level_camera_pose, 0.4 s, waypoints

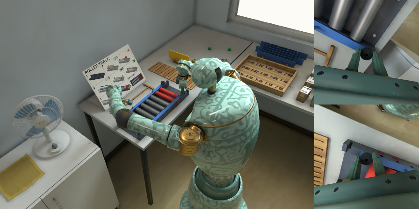R 117 1129 1315, 0 100 0, -9 0 -100, 28. L -290 1126 1092, 0 100 0, -37 0 -93, 28. Base. Camera 1998, -3 69 73, 100 5 0
R529782579500600500491500400028 L428781523500600500463500407028 B500500500

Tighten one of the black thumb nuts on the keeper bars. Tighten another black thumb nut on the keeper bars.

R529782579500600500490500400041 L428782523500600500462500408041
